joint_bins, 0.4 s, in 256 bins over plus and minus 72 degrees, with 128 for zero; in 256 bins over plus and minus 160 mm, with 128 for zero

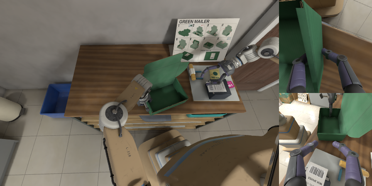R joints 87 68 -88 95 -58 42 130, 392 -277 178, 3 79 -62, 100 -4 0, 40, tips 0 -29 146, 0 28 146. L joints 90 5 -108 69 -66 8 65, 442 93 24, 0 -11 -99, 0 99 -11, 3, tips 0 -5 144, 0 -24 145. Torso joints 490. Base. Camera 194 236 810, 39 -17 -91, -39 -92 0

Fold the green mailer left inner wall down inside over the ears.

128 128 128 127 128 129 127 81 128 128 128 128 128 128 128 127 128 128 128 128 128 0 128 128 128 128 128 128 128 128 128 128
